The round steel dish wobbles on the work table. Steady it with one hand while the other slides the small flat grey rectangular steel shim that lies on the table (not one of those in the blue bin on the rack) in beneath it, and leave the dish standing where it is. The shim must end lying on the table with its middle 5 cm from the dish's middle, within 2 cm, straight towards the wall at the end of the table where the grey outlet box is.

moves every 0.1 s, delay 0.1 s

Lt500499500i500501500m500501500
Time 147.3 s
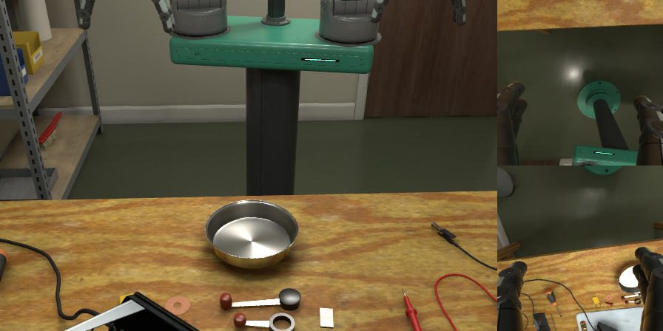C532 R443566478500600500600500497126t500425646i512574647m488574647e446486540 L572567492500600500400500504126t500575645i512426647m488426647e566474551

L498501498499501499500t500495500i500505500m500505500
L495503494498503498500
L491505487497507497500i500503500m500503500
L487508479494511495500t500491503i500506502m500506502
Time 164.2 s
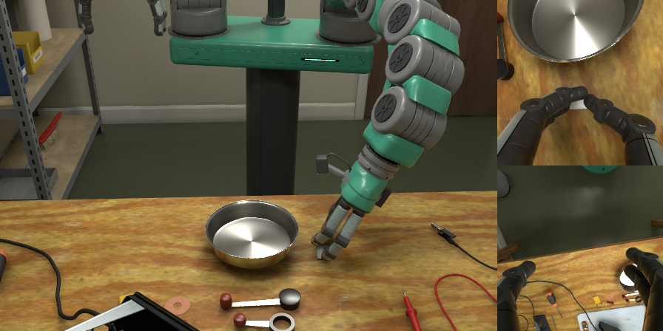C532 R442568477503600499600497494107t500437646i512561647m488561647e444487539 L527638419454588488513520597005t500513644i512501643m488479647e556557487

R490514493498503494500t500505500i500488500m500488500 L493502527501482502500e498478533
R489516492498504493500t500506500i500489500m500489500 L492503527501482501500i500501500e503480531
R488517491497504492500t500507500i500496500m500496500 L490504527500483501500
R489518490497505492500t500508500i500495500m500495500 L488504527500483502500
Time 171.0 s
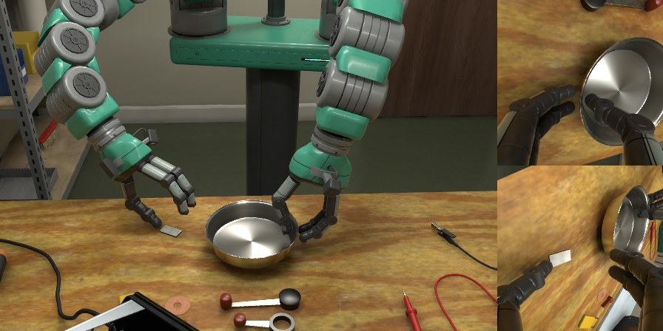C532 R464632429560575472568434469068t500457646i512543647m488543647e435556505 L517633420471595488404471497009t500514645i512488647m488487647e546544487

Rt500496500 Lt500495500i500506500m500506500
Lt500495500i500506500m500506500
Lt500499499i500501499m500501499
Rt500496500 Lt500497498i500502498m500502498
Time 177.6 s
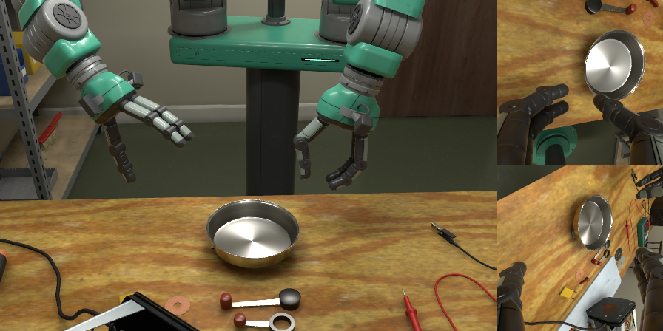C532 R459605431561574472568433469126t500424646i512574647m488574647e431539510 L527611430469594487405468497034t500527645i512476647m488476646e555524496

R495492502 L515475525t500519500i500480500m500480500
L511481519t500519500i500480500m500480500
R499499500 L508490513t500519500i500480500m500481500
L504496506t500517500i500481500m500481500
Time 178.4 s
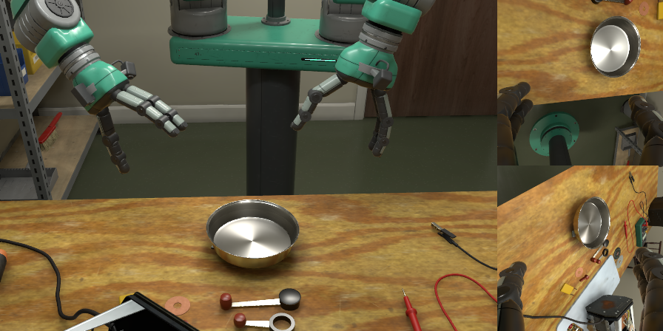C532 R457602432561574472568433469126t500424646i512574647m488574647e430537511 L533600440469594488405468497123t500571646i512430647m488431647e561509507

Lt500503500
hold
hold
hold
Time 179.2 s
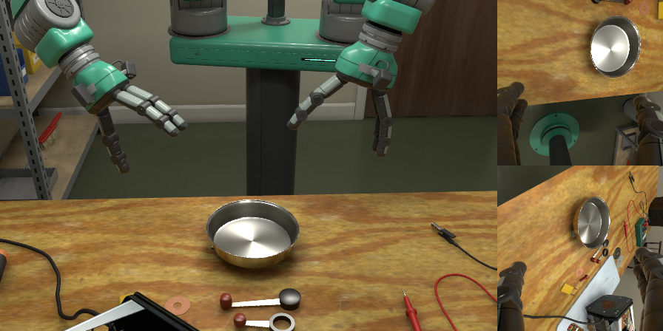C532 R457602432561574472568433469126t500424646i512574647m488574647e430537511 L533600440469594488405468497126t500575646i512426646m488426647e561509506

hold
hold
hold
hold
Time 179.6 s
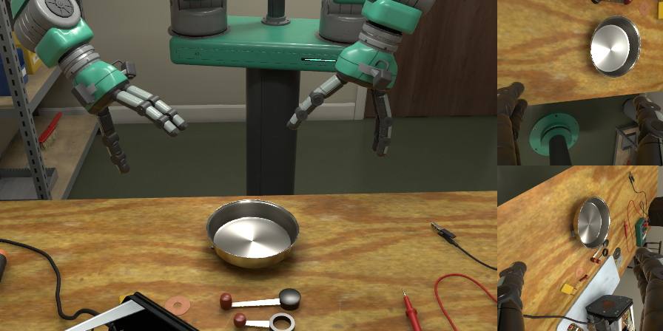C532 R457602432561574472568433469126t500424646i512574647m488574647e430537511 L533600440469594488405468497126t500575646i512426646m488426647e561509506

done
